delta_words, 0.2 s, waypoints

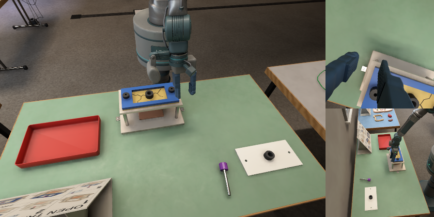R 72 502 490, 9 98 -19, -97 4 -24, 42. Base. Camera 695, 1 77 64, 100 -1 0

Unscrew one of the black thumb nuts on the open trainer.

R left 31 down 2 away 44 tipaway 7 ccw 2 tipleft 3 B500500500
